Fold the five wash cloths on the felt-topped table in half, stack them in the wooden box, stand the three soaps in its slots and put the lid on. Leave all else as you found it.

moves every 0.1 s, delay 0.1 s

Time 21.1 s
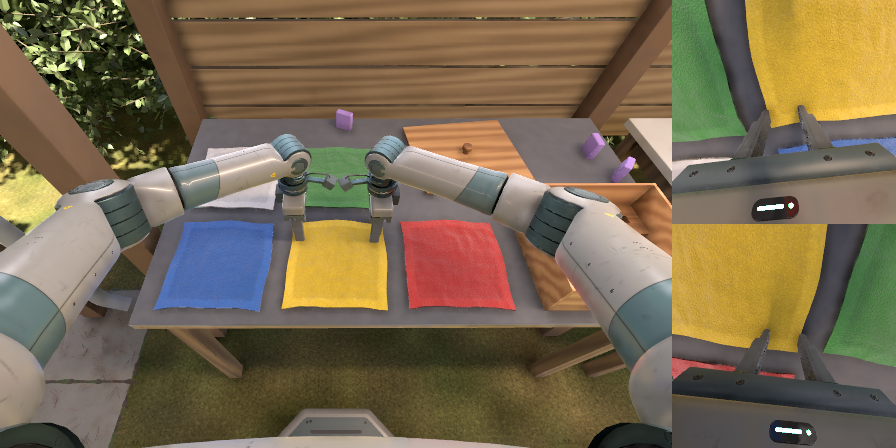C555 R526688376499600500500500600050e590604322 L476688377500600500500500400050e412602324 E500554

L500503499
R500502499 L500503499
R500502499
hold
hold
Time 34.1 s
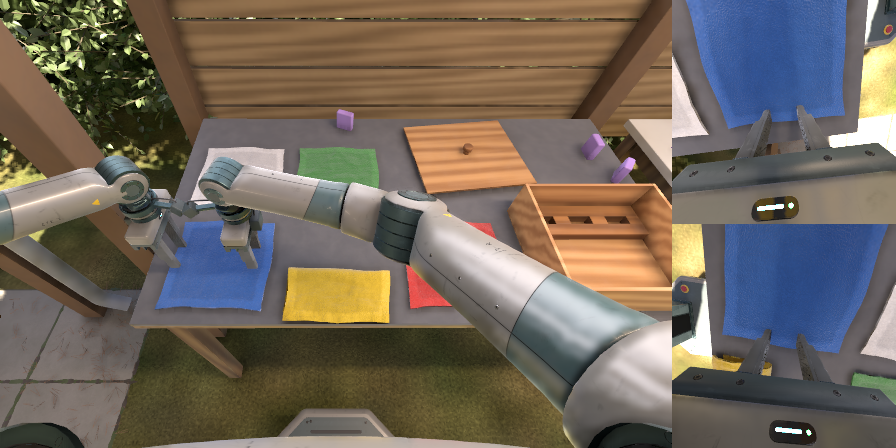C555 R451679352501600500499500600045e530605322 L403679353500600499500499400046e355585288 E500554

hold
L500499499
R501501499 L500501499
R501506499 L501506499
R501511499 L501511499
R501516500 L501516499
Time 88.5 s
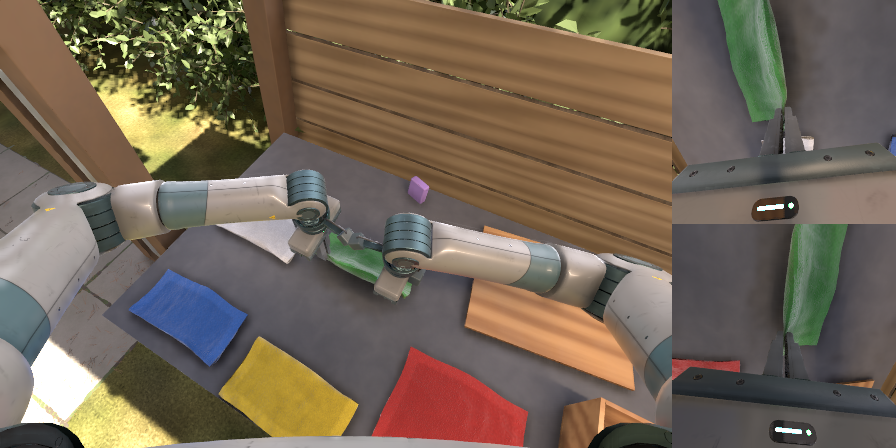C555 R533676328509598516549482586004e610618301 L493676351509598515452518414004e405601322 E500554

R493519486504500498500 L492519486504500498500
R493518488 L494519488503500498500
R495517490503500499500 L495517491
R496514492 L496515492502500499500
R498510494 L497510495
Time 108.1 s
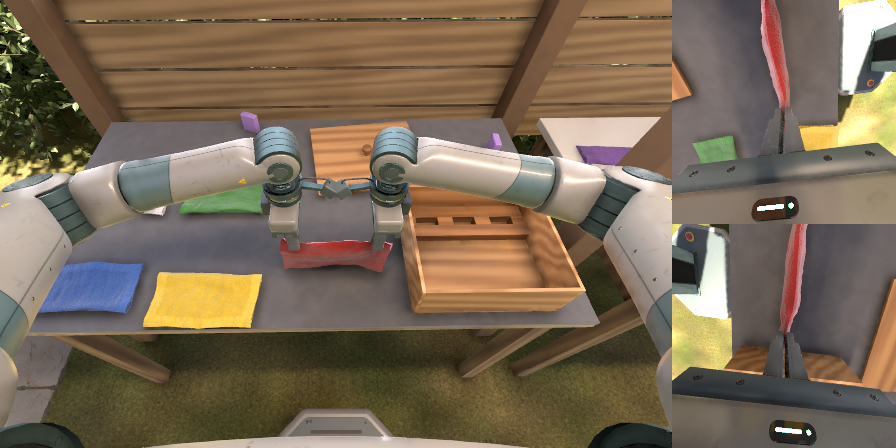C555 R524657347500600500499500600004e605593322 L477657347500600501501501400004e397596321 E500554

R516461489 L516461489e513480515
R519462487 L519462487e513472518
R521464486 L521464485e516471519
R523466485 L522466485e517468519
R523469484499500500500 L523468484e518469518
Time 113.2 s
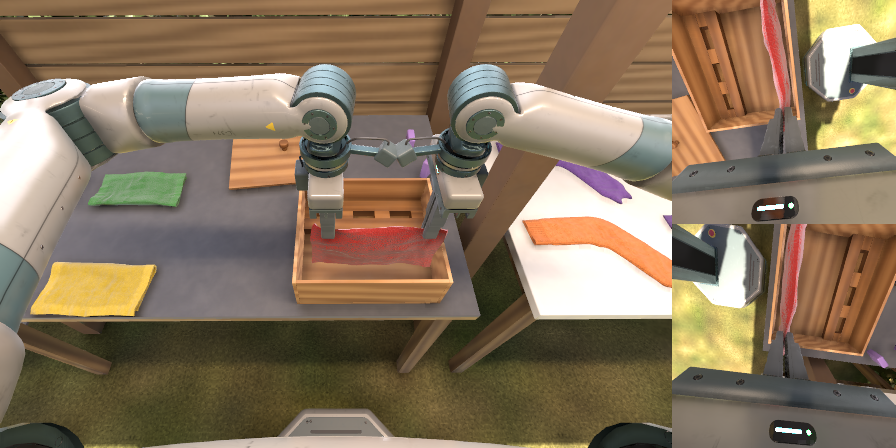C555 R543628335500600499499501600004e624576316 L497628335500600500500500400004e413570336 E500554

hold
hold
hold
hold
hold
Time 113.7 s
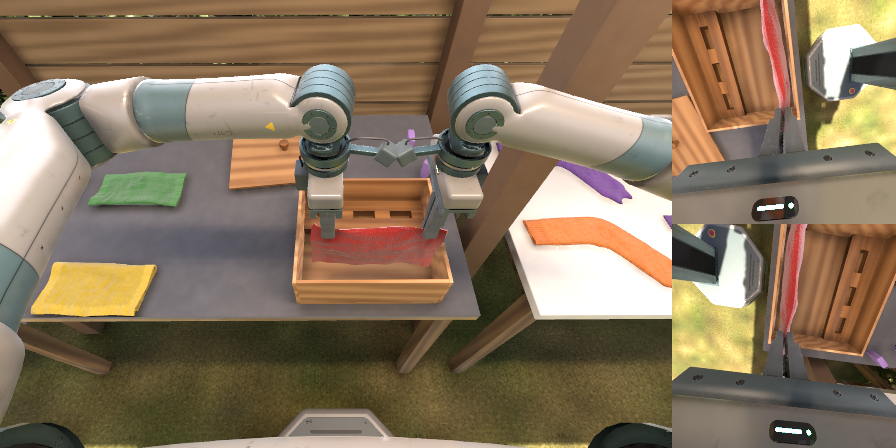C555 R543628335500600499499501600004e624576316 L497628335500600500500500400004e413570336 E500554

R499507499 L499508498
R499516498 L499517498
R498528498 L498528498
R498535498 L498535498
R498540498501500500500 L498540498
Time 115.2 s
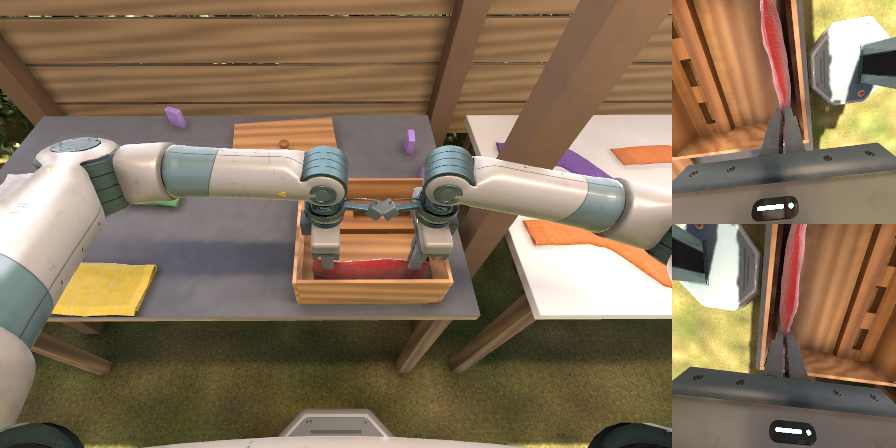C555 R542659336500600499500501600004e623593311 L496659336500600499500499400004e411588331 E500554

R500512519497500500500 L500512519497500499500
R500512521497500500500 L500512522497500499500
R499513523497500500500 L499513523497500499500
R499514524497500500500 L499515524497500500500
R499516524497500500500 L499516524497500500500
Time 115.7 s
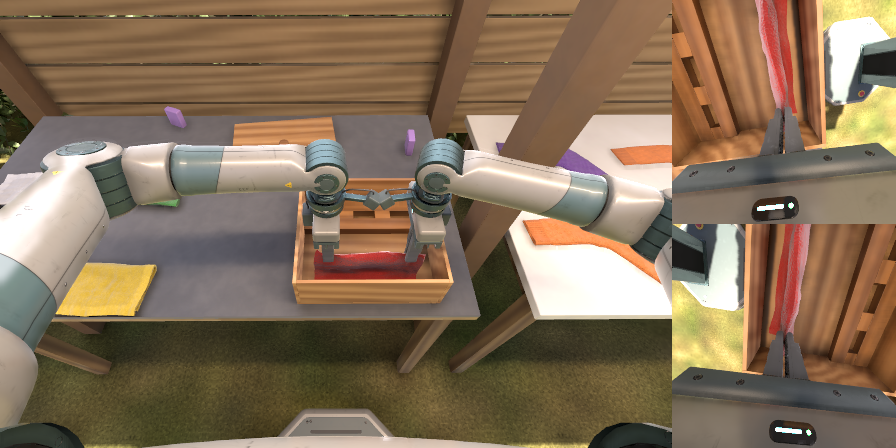C555 R542664343500600495500505600004e620594312 L496664343500600495500495400004e413589331 E500554

R500517524497500500500 L499517525497500500500
R500517524497500500500 L499517524497500500500
R499518523497500500500 L500518523497500500500
R499518522497500499500 L499518521497500500500
R500519519497500499500 L499519519497500500500
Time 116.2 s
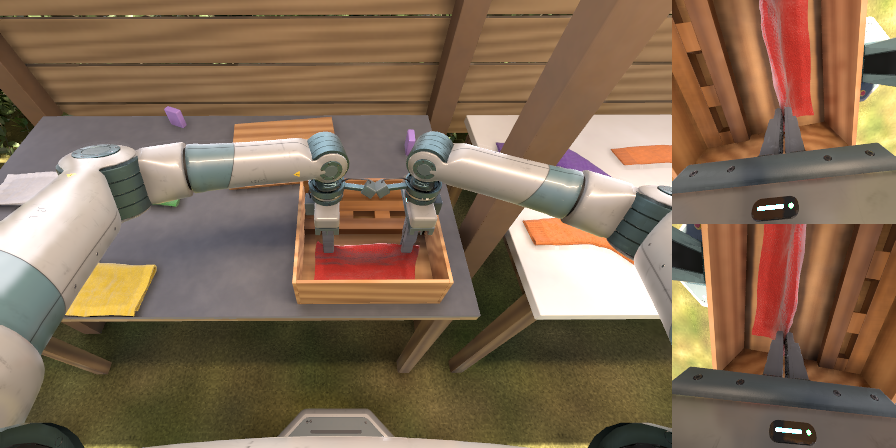C555 R542671353500599490500510599004e614596315 L496671353500599490500490401004e417591331 E500554

R500519517 L499519517
R500519514498500500500 L500519514498500500500
R499518512 L500518512
R500516509499500500500 L500516509499500500500
R499514506 L499514506
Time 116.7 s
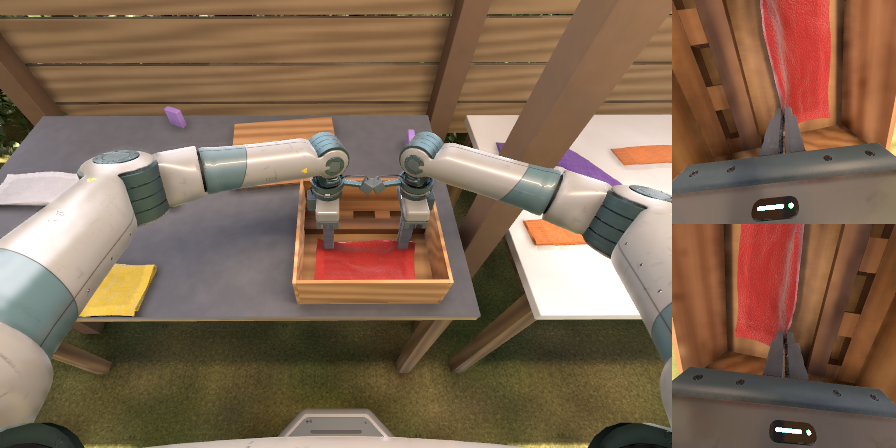C555 R542679360500599486500514599004e608598318 L496679360500599486500486401004e422594331 E500554

R499509504 L499510503
L499505501
hold
R500499499
R500499499499500500500 L500499499499500500500
hold
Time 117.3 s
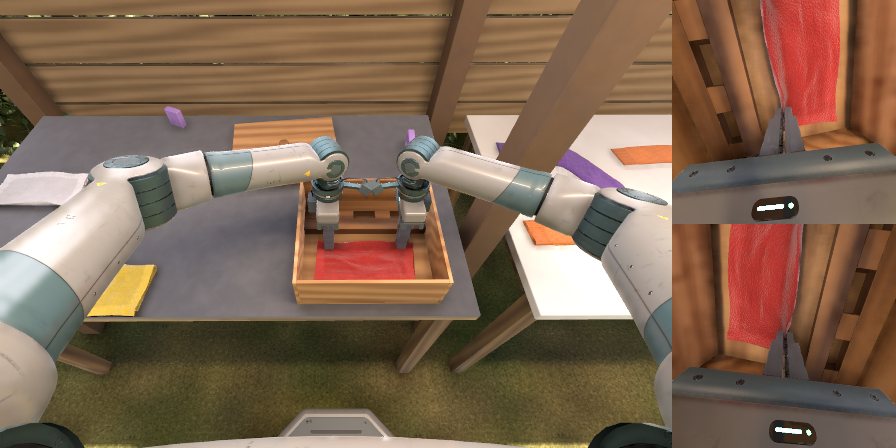C555 R542683362500599486500514599004e605600318 L496683362500599486500486401004e424596330 E500554

hold
L499499499
R499498500500500500513 L499499500500500500513
R499498503 L499498503
R499498506500500500513 L499498506500500500513
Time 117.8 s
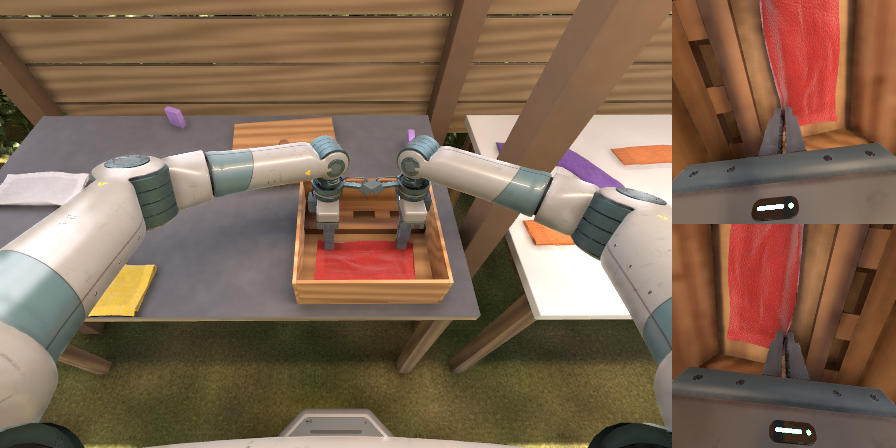C555 R542683363500599485500515599017e605600318 L496683362500599485500485401017e425596330 E500554

R499498508 L500497508
R500497507 L500497507
R500495504 L500496504
R500491501 L499492501
R500486499 L499486499
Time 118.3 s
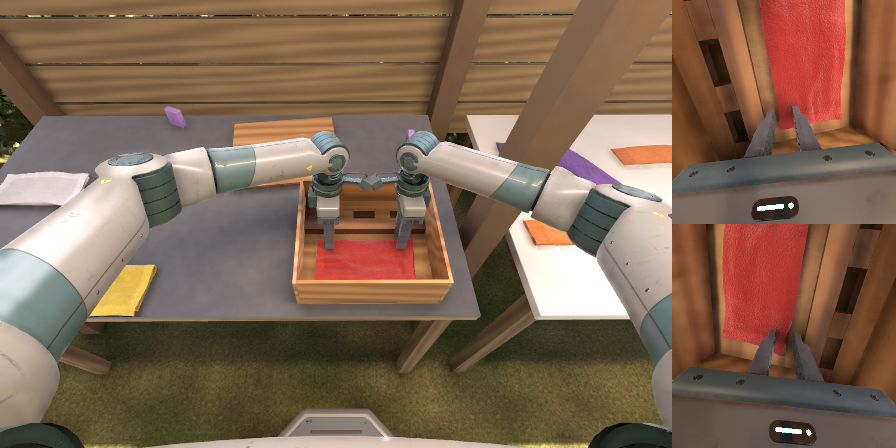C555 R542683365500599485500515599030e604599319 L496683365500599485500485401030e426595331 E500554

R499479499e503488505 L499478499
R499472499 L499472499
R499467499502500500504 L499466499502500500504
R500462498504500500500 L499463498504500500500
R500460496506500500504 L500460497506500500504
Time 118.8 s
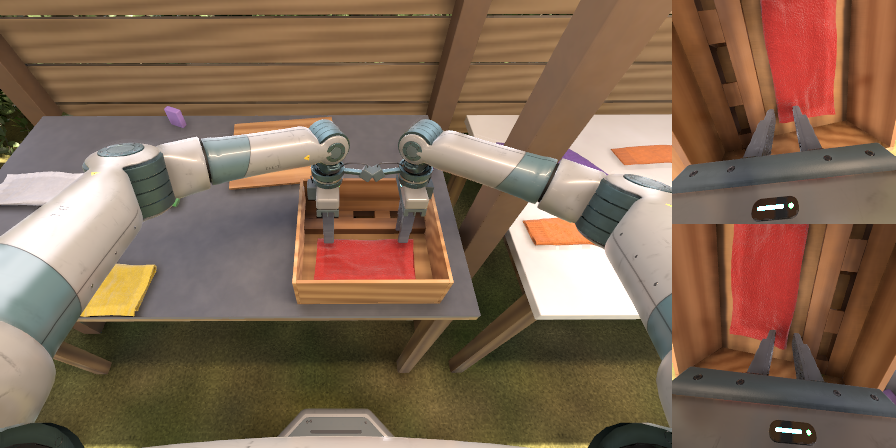C555 R542675365500599485500515599035e606595320 L496675365500599485500485401034e424591332 E500554

R500459494507500500500 L499459495507500500500
R500460492507500500504 L500460492507500500504
R500463490507500500500 L499462490507500500500
R499466490506500500500 L499467489506500500503
R500471490505500500500 L499471490506500500500
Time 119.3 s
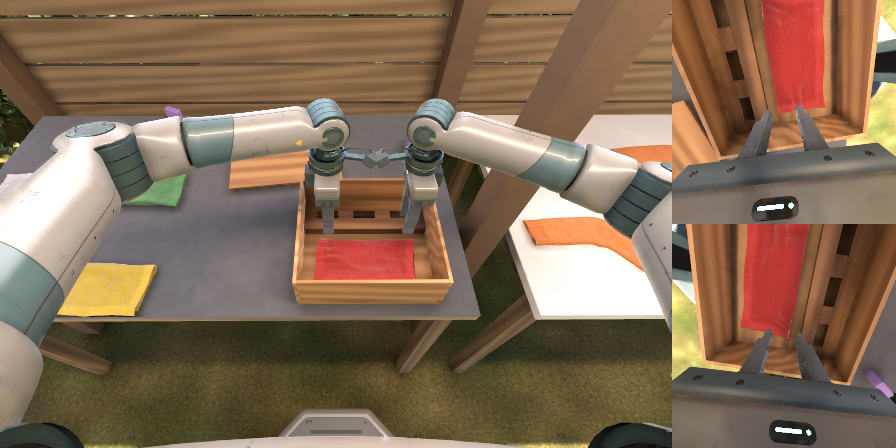C555 R542659364500600495500505600043e613589320 L496659364500600495500495400042e418583334 E500554

R499478492504500500500 L500479491
L499487494
R499493497501500500503
hold
hold
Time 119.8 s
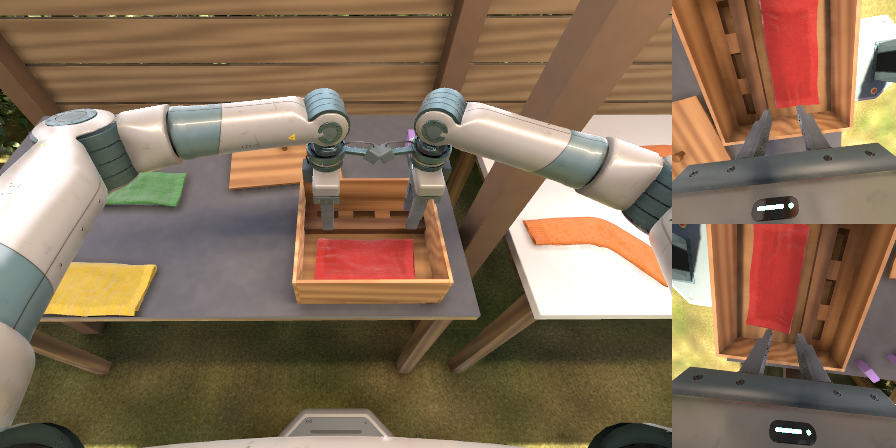C555 R542651361500600500500500600045e616586319 L496651361500600500500500400045e415579335 E500554

hold
hold
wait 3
B501504500
B503510500
R499499499 B506519500
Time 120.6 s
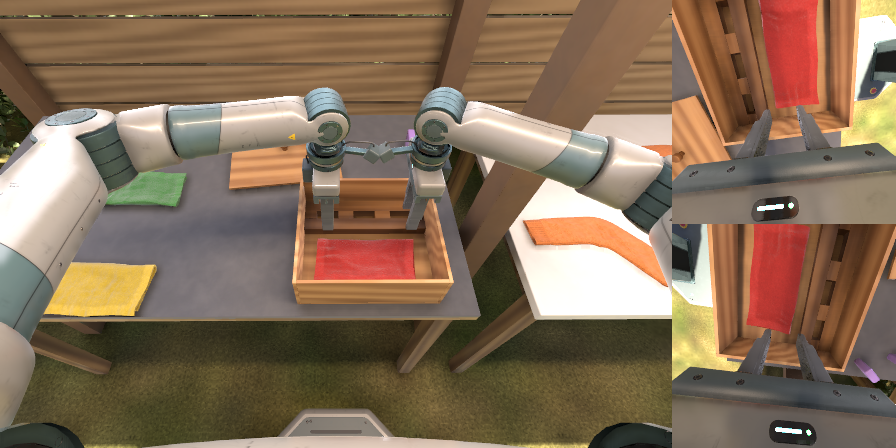C555 R542651361500600500500500600046e615586319 L496651361500600500500500400045e415579335 E500554

B509527500
B511535500
B513541500
B515547501
B517553501
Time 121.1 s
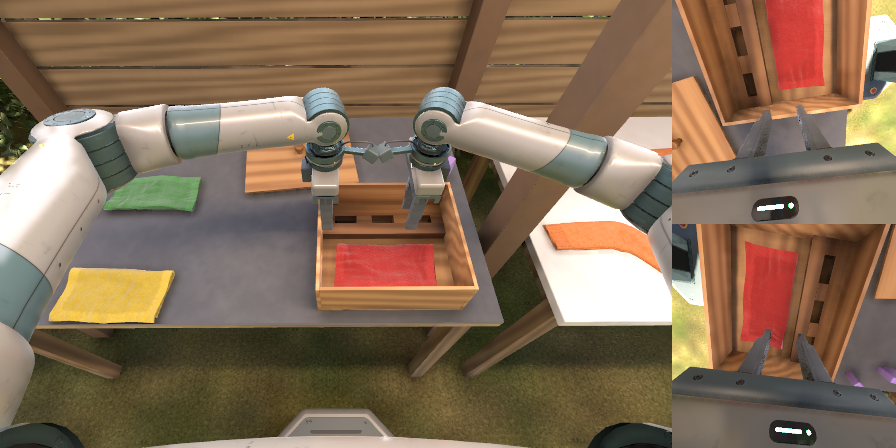C555 R542651361500600500500500600046e615586319 L495652361500600500501500400045e414579334 E500554

B518558501
B519562500
B521566501
B522569501
B522570501
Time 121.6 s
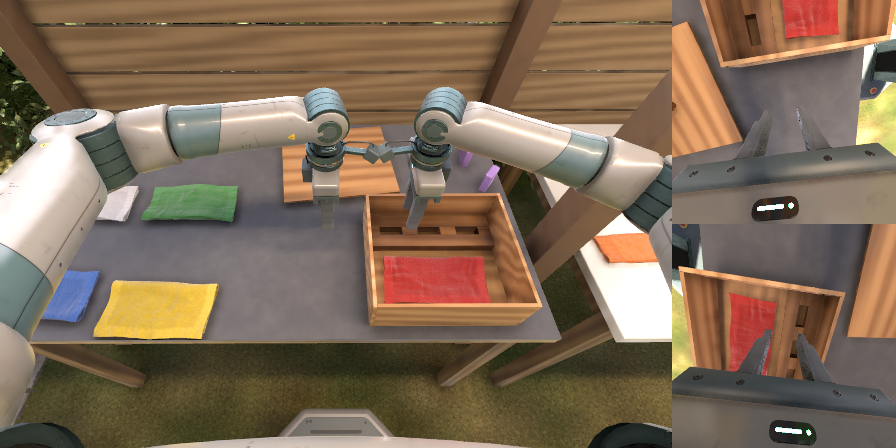C555 R542651361500600500500500600046e615586319 L495651361500600500500500400045e415579335 E500554

B522571500
B522571501
B522570501
B522568501
B521565500
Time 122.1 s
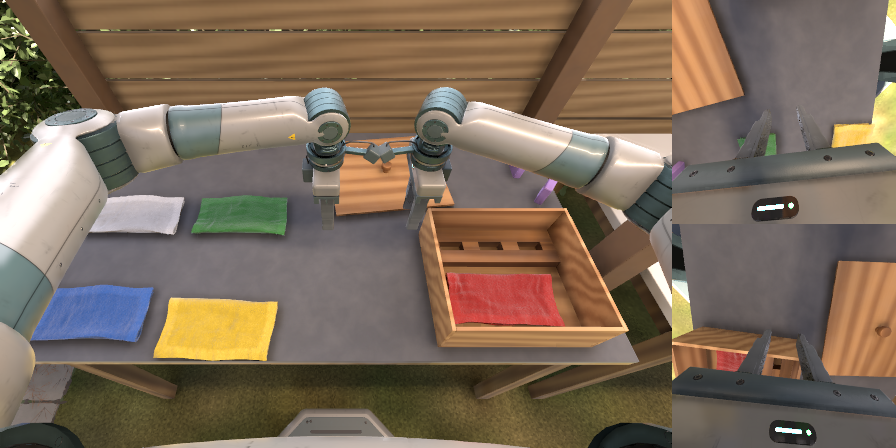C555 R542651361500600500500500600046e616586319 L496651361500600500500500400045e415579335 E500554

B519562500
B518557501
L501498498 B516552501
B515546501
B512540500
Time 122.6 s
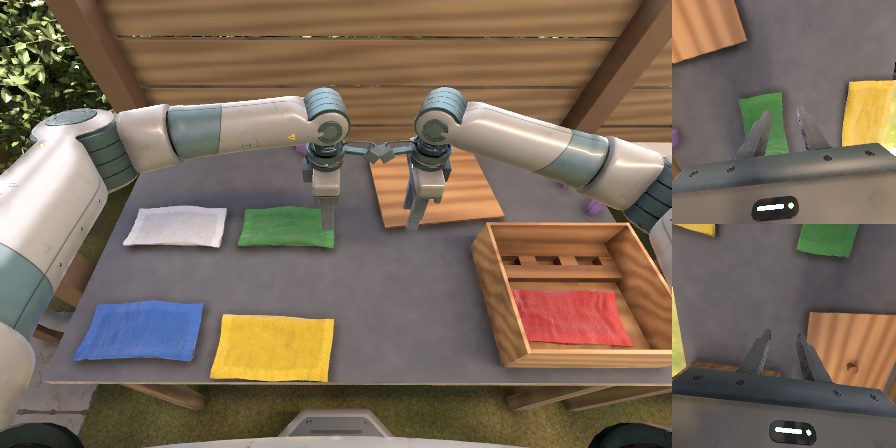C555 R543651361500600500500500600046e617586319 L496651361500600500500500400045e416579334 E500554

B510532500
B508525500
B506517501
B503509500
hold
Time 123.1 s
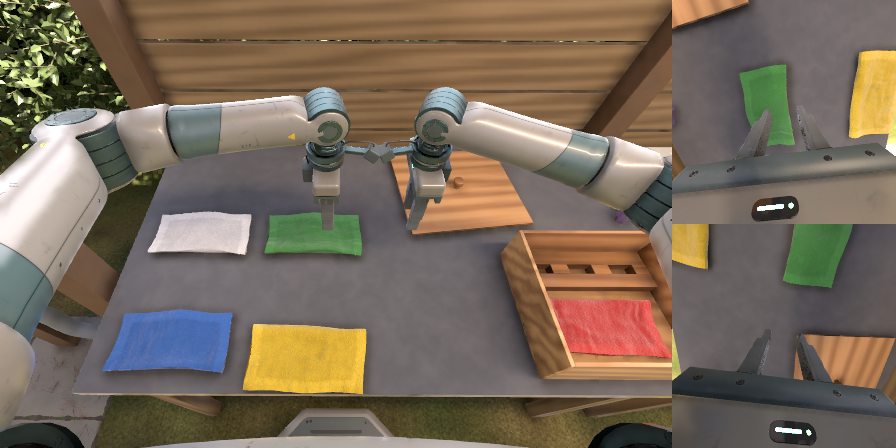C555 R543651361500600500500500600046e617586319 L496651361500600500500500400045e416579334 E500554

hold
hold
hold
hold
hold
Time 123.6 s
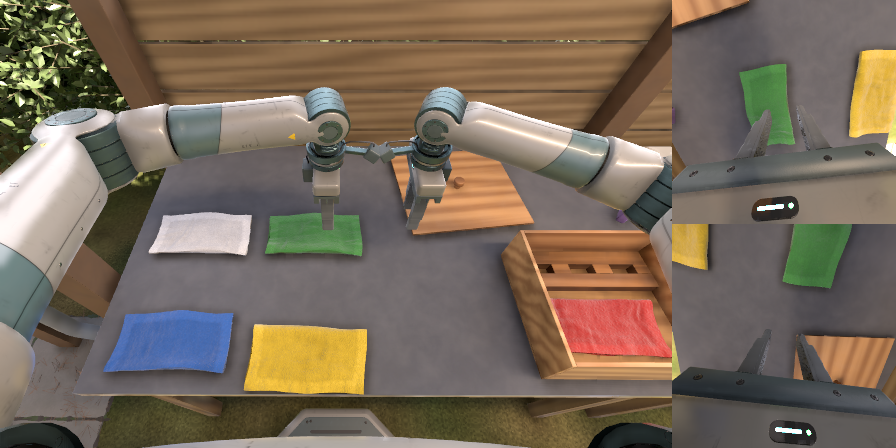C555 R542651361500600500500500600046e616586319 L496651361500600500500500400045e415579335 E500554

hold
hold
hold
R492505499501500500500 L492505499501500500500
R484512499502500500497 L484512499502500500497
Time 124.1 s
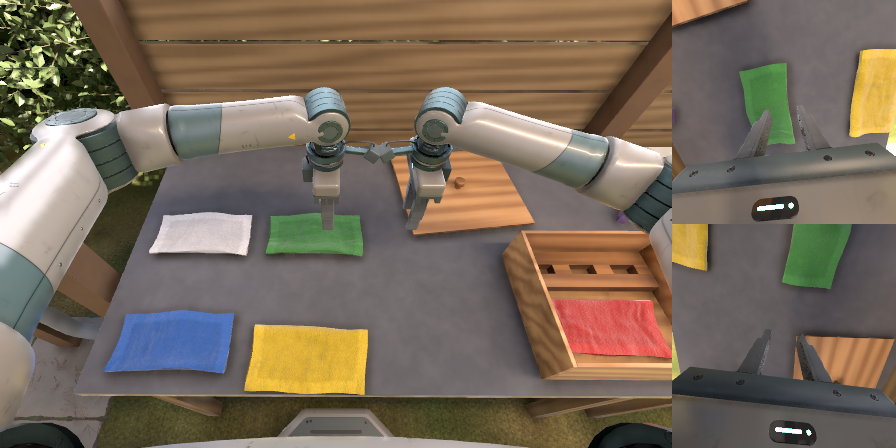C555 R542651361500600500500500600046e616586319 L496651361500600500500500400045e415579335 E500554

R474520499503500500500 L474520499503500500500
R468524499503500500500 L467524500503500500500
R462528498504500500500 L462528500504500500500
R459531498504501500500 L459531500504501500500
R457533498505501500500 L457533499505501500500
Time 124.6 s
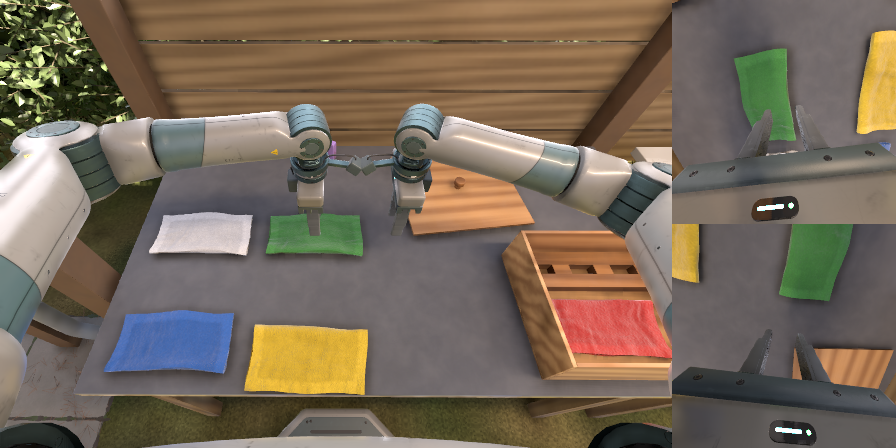C555 R533659361500600503500497600043e609591321 L487659361500600503500503400042e407582331 E500554

R457534498505500500497 L457533499505501500500
R459532499505500500497 L459532499
R462530499504500500500 L462530500504500500497
R467526499504500500500 L466527499504500500500
R472521498503500500500 L472522499
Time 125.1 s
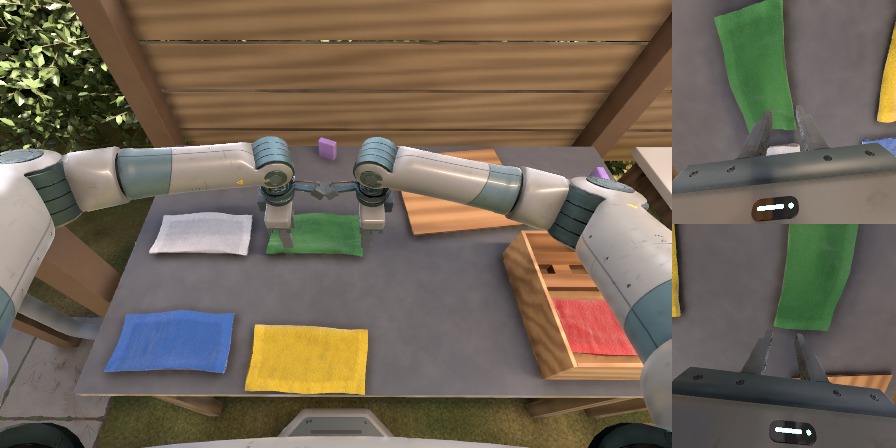C555 R517672361500600509500491600040e595600323 L471672361500600509499509400039e394588323 E500554

R482514498503500500500 L482514499
hold
hold
hold
hold
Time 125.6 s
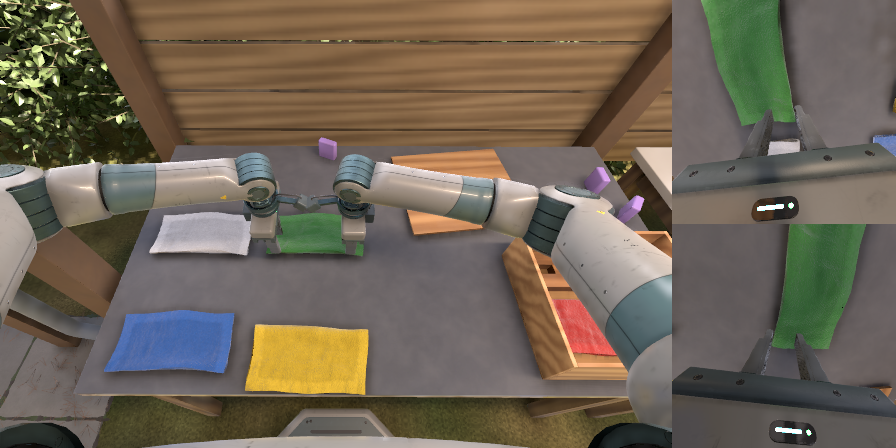C555 R510678361501599512501488599040e589604323 L463678362500599512499512401039e389590319 E500554

hold
hold
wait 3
R501499499 L502499499
hold
hold
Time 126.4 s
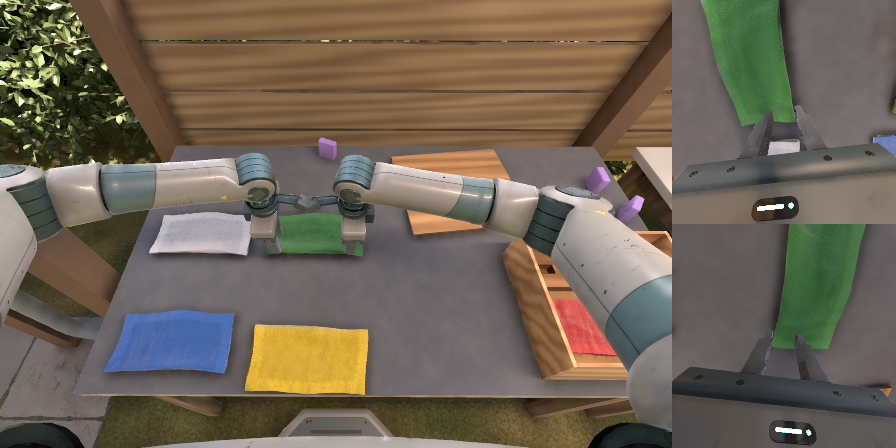C555 R510678361500599512501488599040e589604323 L463678361500599512499512401039e388590319 E500554

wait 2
R501504500 L500504500
R501510500 L500509500
R501516500 L500516501
R500519500 L501519500
R500519500 L500519500
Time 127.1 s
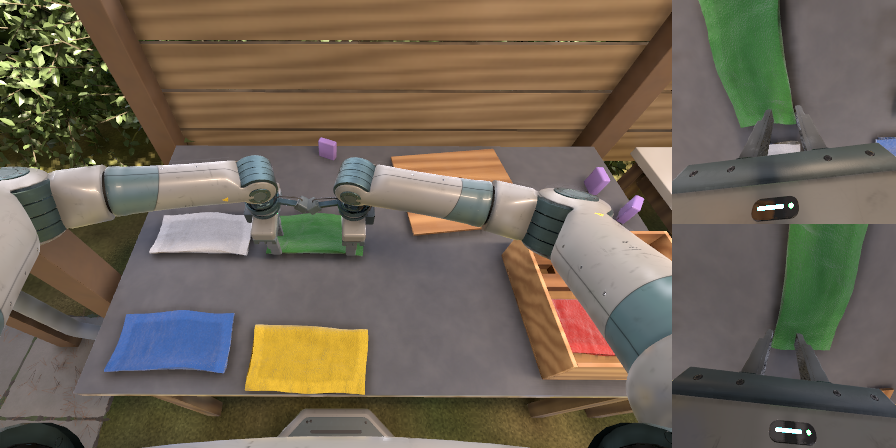C555 R510681361500599512500488599040e588605322 L463681362500599511499511401039e389591319 E500554

R500517500 L501517500
R501511500 L500511499
R501506499 L500506499
hold
hold
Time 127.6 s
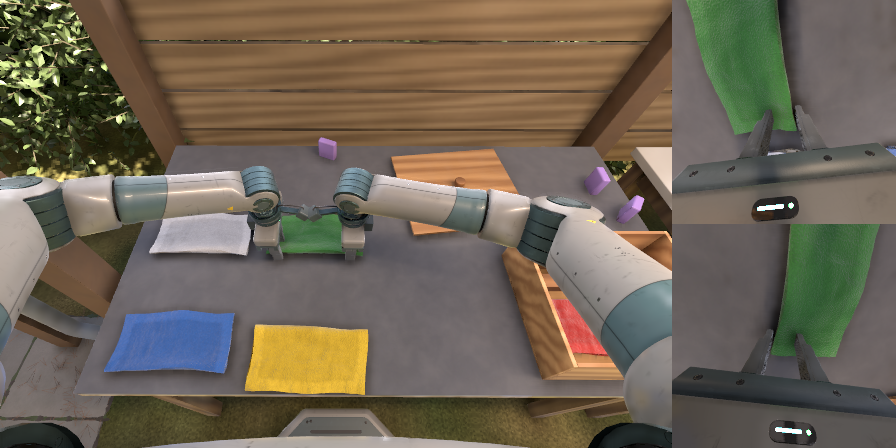C555 R510687361500599512501488599040e587608321 L463687362500599511499511401039e391594318 E500554

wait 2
R500500499 L501500499
R501501499 L501501499
R501502499 L501502499
R501502500 L500503500
R500502500 L500503500
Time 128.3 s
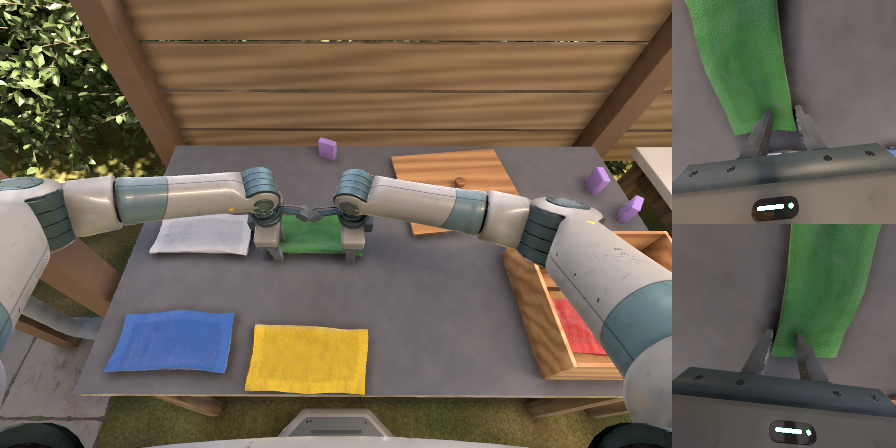C555 R510687361500599512500488599040e587608321 L463688362500599512499512401039e391595318 E500554

R500501500500500500494 L500503500500500500494
R500500501 L501502501
R500500502500500500491 L501501502500500500493
R500500503 L501501503
R500501503500500500493 L500502503500500500494
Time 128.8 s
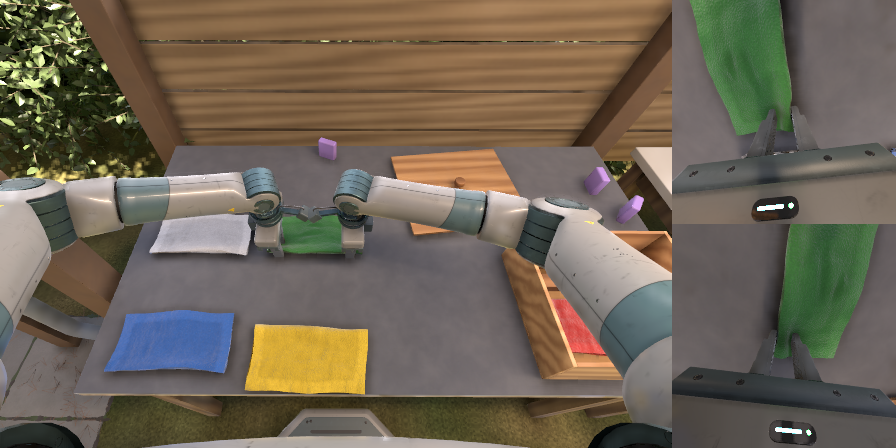C555 R510688362500599512500488599027e587608321 L463688363500599512500512401026e391595319 E500554

R500501505 L501502504
R500501505499500500493 L500502504500500500492
R500501505 L500501505
R501502505500500500493 L500502505500500500492
R501501506 L500502506500500500493
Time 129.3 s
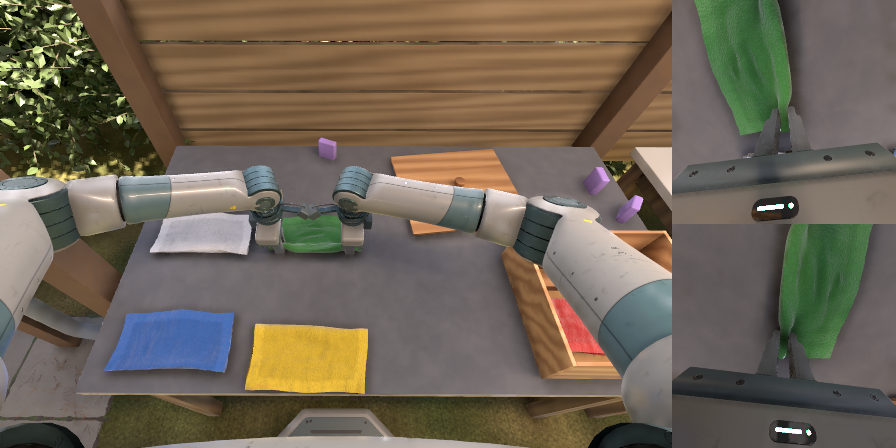C555 R510688364500599512500488599015e586608322 L464688365500599512500512401015e392595320 E500554

R501501506501500500494 L500502506500500500495
R501501506500500500494 L500502506500500500494
R500502506500501500494 L499502505500500500495
R500501505500501500494 L499502504500500500495
R501501503501500500495
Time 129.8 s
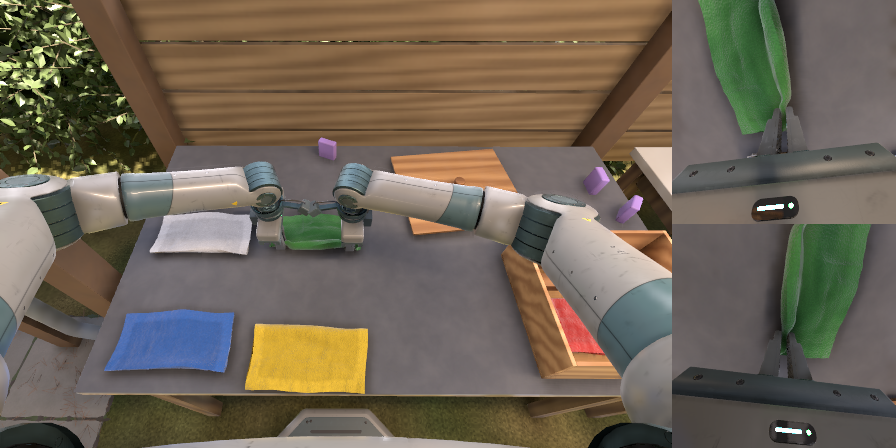C555 R509688366500599512500488599011e585608323 L464687367500599512500512401009e393595320 E500554

R501501502501500500500 L498502501
hold
hold
R502491501 L498491500
R502481501 L499481500
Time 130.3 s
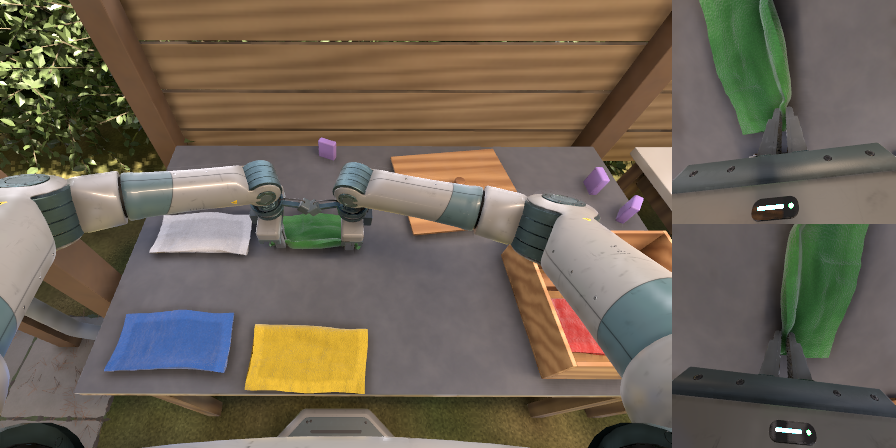C555 R509688366500599512501488599011e585607322 L464687367501599512499512401008e393594320 E500554

R504469501 L501469500
R505461500499500500500 L504461499
R508455499 L507455499
R511452499 L510452499499500501500
R514451500 L513452500
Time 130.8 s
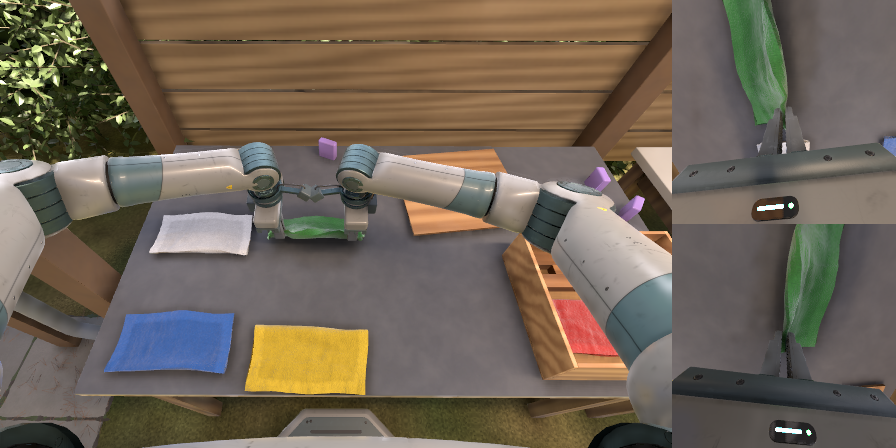C555 R511675366500599512501488599010e589603324 L465675367501599512500512401007e391589321 E500554

R516452501499500499500 L516452500
R520454502498500499500 L519454501498500500500
R523456501497500500500 L523456501
R528458501497500500500 L528458501497500500500
R533459502497500500500 L533459501497500500500
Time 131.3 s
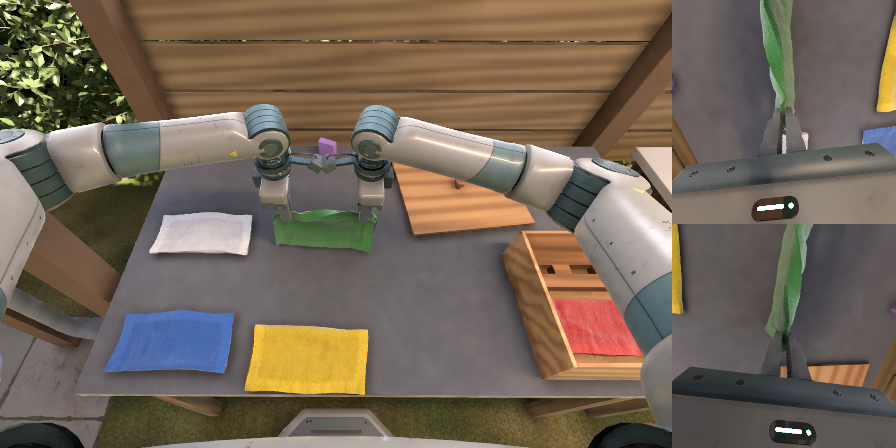C555 R518657367500600510501490600010e595594326 L472656367500600510499510400007e394581326 E500554

R540461503497500500500 L539461502496500500500
R544463504496500500500 L544463503496500500500
R549466504496500500500e534474493 L548466504
R551468504496500500500 L551468504497500501500
R553472504497500499500 L552472503497500500500
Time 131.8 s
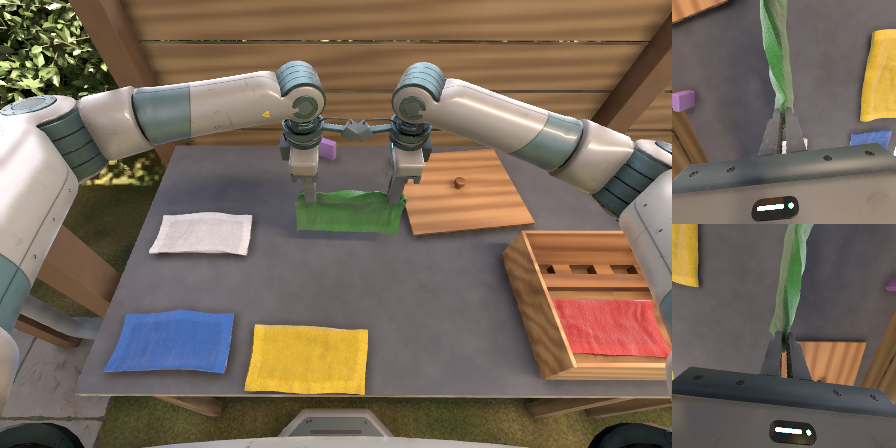C555 R534642368500600505501495600010e607584325 L488642369500600505499505400007e407573333 E500554

R552476504497500499500 L552475504
R551480505 L550480503498499500500
R548483505498500500500 L547484503498499500500
R544487504498500500500 L543487503498500500500
R538489503 L538490502498500500500
